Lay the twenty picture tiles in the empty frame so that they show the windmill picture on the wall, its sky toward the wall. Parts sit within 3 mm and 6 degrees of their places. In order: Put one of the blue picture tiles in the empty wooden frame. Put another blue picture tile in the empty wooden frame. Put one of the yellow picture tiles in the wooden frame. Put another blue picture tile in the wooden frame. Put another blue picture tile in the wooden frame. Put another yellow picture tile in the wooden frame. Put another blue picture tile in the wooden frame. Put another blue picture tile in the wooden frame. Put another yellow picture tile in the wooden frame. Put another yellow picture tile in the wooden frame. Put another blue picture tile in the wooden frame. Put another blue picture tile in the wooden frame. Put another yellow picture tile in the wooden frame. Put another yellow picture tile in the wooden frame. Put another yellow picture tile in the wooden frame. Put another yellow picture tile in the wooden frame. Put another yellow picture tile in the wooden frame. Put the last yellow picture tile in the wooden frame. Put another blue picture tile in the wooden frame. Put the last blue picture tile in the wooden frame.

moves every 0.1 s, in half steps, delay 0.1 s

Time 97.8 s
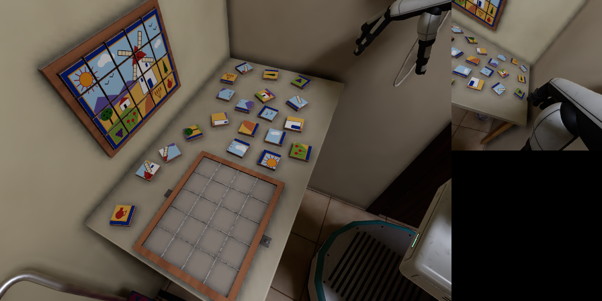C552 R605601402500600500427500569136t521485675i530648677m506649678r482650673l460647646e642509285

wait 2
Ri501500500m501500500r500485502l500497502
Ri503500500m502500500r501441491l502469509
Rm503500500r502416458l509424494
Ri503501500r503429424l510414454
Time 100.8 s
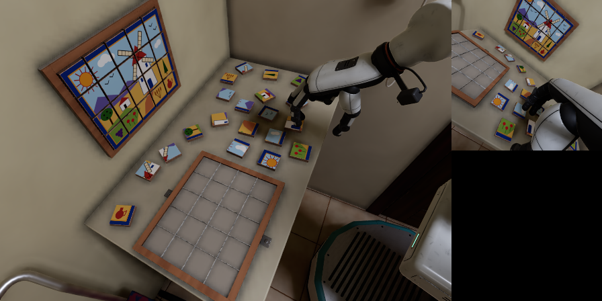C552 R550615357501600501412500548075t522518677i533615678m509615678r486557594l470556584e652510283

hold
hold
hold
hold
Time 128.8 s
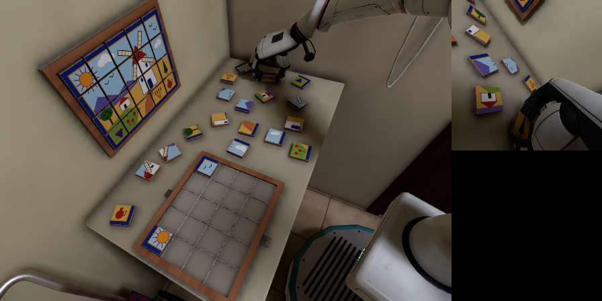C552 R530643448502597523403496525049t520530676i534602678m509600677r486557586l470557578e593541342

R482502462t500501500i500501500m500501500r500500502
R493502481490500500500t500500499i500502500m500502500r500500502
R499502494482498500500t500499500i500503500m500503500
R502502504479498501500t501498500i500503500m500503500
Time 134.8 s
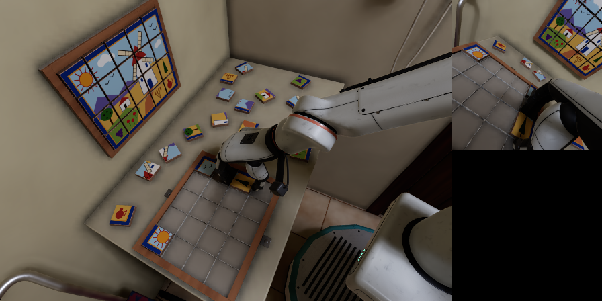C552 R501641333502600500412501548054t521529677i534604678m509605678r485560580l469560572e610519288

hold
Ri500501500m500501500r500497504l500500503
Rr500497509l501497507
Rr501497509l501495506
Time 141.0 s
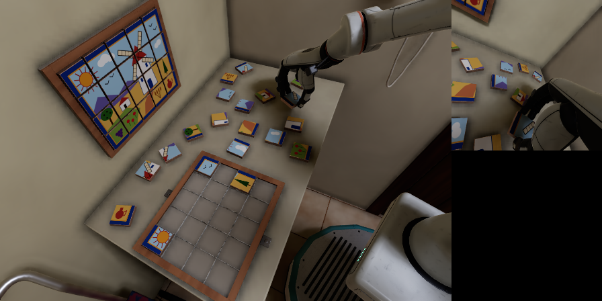C552 R544633405500600501448500585049t521530676i534601678m509601678r486560579l469559572e607520299

R478498474499508502500
R476498475500508500500
R475498474500508500500
R475500471499508502500
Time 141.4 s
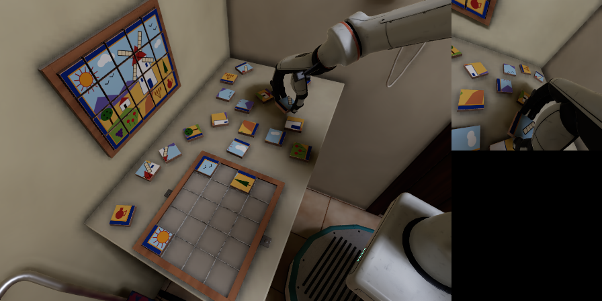C552 R539633400500600501454499589049t521530676i534601678m509601678r486561579l469559572e607520296

R473500470499510502500
R471498469498510499500
R470498464498512499500
R467500462499512502500
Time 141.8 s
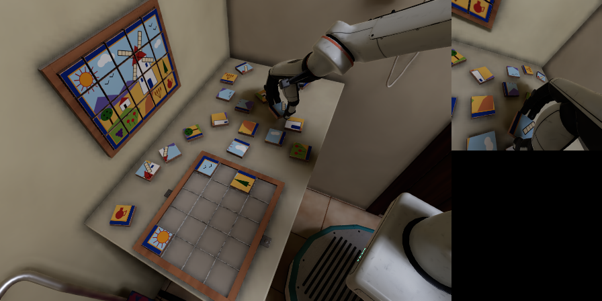C552 R533633393500600500460500592049t521530676i534601678m509601678r486561579l469559572e607519294

R464500459499514502500
R457498451500516500500
R448498444500518500500
R438500433497522500500
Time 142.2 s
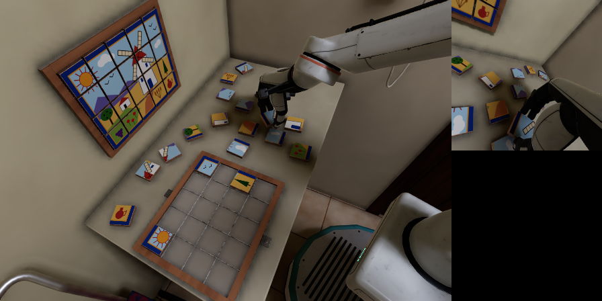C552 R526633386500600500469500595049t521530676i534601678m509601678r486561579l469559572e606519293

R430500424497526500500
R427500422498528499500
R427502422498526499500
R427502419497526500500
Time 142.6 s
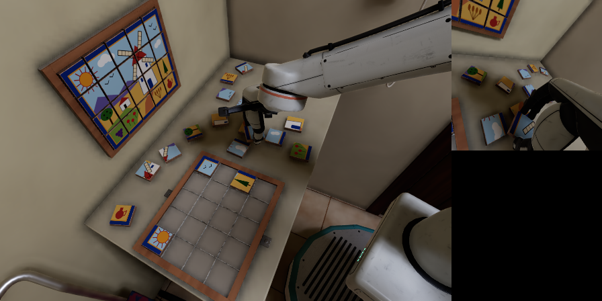C552 R509633370500600501490499599049t521530676i534601678m509601678r486561579l469559572e598520295

R426500418497528500500
R426500420497528500500
R426502420497526500500
R429502420497526500500
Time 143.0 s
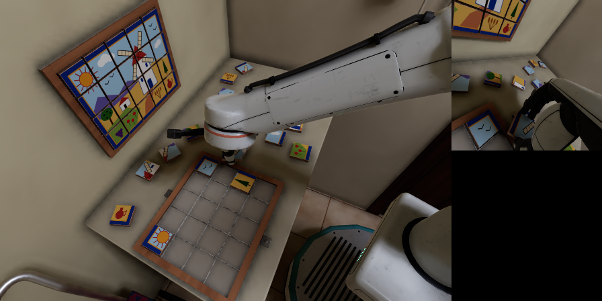C552 R494633355500600501509499600049t521530676i534601678m509601678r486561579l469559572e583524294

R429502420497526500500
R427500422497526500500
R429502423497526500500
R438508431496524502500
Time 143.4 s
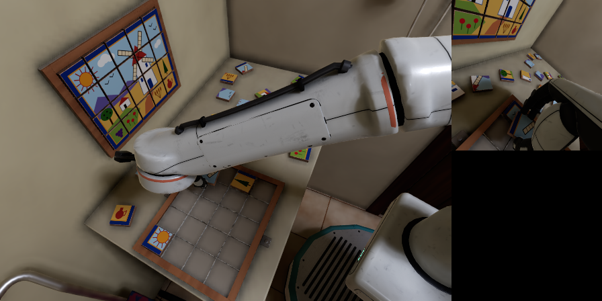C552 R476633335500600502532498595049t521530676i534601678m509601678r486561579l469559572e566533291

R449512445496520502500
R464510462497512500500
R479510475497506500500
R493504489496504502500
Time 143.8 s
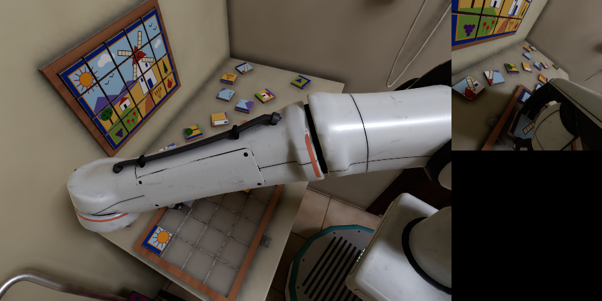C552 R463635323500600502546498589049t521530676i534601678m509601678r486561579l469559572e552543288

hold
R502496501
hold
R502498501
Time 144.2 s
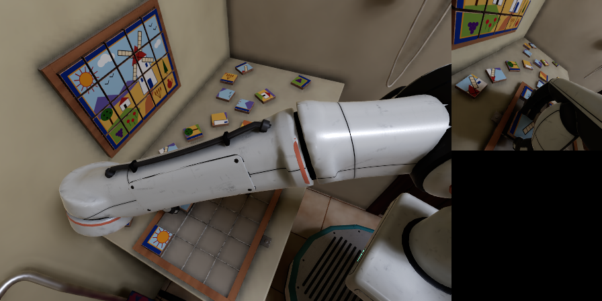C552 R462636321500600500548500588049t521530676i534601678m509601678r486561579l469559572e550544287

R498498506500498500500
R495500509
R496510507
R500520503t501514498i499493499m500493498
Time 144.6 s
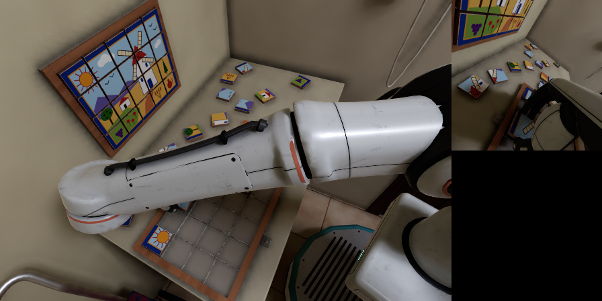C552 R461636322500600500547500588049t521530676i534601678m509601678r486561579l469559572e550545288

R503522500t500505500i500498500m500498500
R504514501t500499500i500501500m500501500
Rt500499500
R503500500t500498500i500502500m500502500
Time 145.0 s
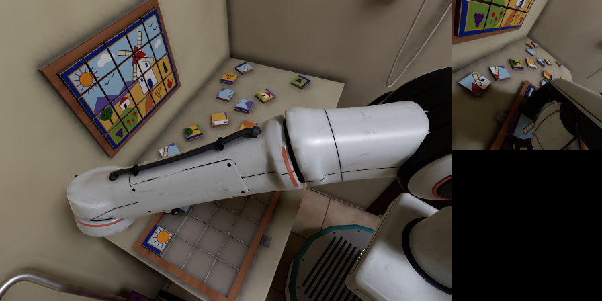C552 R461641323500600500547500588052t521528677i534602678m509602678r486561579l469559572e549546288

Rt500498500i500502500m500502500
Rt500497500i500503500m500504500
Rt500498500i500503500r500500501l500500501
Rr500499502l500499502
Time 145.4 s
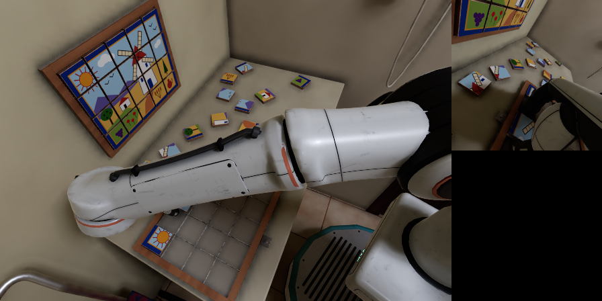C552 R461641323500600500547500588058t521526677i534605678m509605678r486561579l469559572e549546288

R503494500i500502500m500502500r500497509l501497507
R503476500t501497500i500504500m500504500r500498506l502496507
R503460503i500504500r500496507l501498508
R506462518500496500500r500497505
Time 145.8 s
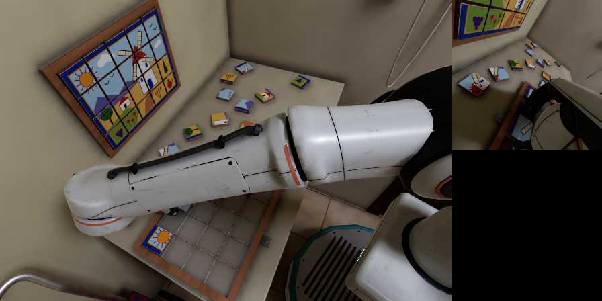C552 R461638323500600500547500588063t521524677i534609678m509609678r486558586l470556579e549546288

R512478536500492500500l500501504
R518486559498488499500r500500503l501500503
R524488577500484497500
R529494594500482497500r500501502
